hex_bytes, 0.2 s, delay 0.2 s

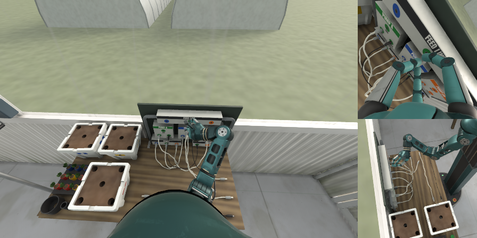R 61 581 460, -32 57 76, 90 -8 43, 14, tips 0 2 151, 17 10 152, -21 12 155. Base. Camera 1694, 0 74 67, 100 0 0

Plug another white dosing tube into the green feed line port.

8078087FF800800800ED3800800800800800800800800800800800800
